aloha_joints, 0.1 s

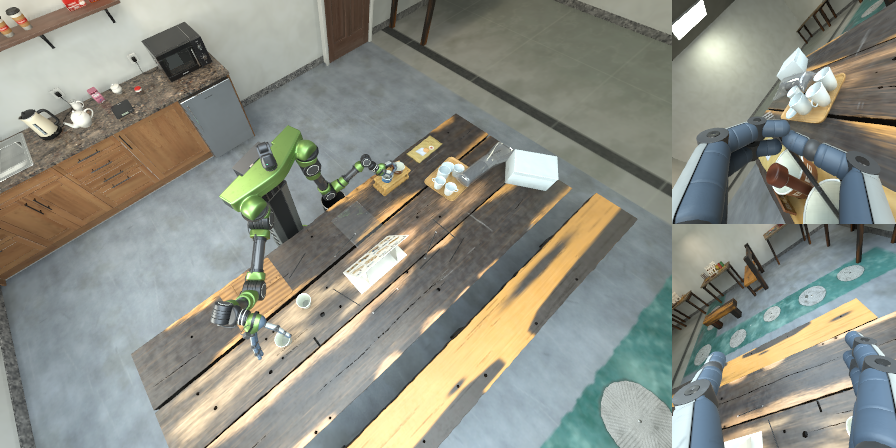R joints 58 71 87 78 -95 107, 578 -657 675, 84 -20 -51, -42 -83 -37, 126, tips 0 -75 146, 12 74 147, -12 74 147. L joints 60 8 115 35 -84 13, 462 680 245, 71 68 -15, 34 -53 -78, 0, tips 0 7 129, 12 -3 130, -12 -9 131. Torso joints 581. Base. Camera 889 -548 1850, -30 35 -89, 83 55 -6
[1.052, 0.140, 2.013, 0.618, -1.458, 0.230, 0.00, 0.000, 0.007, 0.129, 0.012, -0.003, 0.130, -0.012, -0.009, 0.131, 1.016, 1.246, 1.519, 1.367, -1.656, 1.865, 1.00, 0.000, -0.075, 0.146, 0.012, 0.074, 0.147, -0.012, 0.074, 0.147, 0.581, 0.000, 0.000, 0.000]

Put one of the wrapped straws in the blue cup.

[1.057, 0.115, 1.985, 0.623, -1.418, 0.197, 0.00, 0.000, 0.005, 0.127, 0.012, -0.004, 0.129, -0.012, -0.005, 0.129, 1.016, 1.245, 1.519, 1.366, -1.655, 1.864, 1.00, 0.000, -0.075, 0.146, 0.012, 0.074, 0.147, -0.012, 0.074, 0.147, 0.581, 0.000, 0.000, 0.000]
